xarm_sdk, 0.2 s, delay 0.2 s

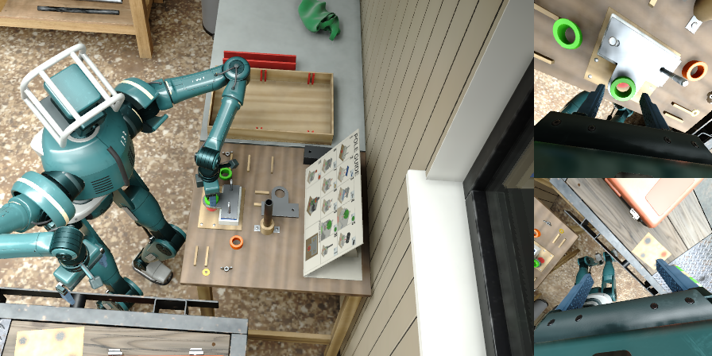R 342 -338 411, 0 0 -100, 0 -100 0, 110. L 326 194 89, 1 0 -100, 70 -71 1, 61. Base. Camera 1015 -642 1871, -27 47 -84, 84 54 4
right.set_servo_cartesian([341.7, -337.5, 410.9, 180.0, 0.0, 0.0])
right.set_gripper_position(850)
left.set_servo_cartesian([326.3, 194.1, 88.6, 179.6, -0.3, 44.6])
left.set_gripper_position(475)
base.move(0.0, 0.0, 0.0)

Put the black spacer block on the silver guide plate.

right.set_servo_cartesian([341.7, -337.7, 410.9, 180.0, 0.0, 0.0])
left.set_servo_cartesian([326.6, 194.1, 161.7, 179.7, -0.3, 44.6])
base.move(-0.1, 0.0, 0.0)
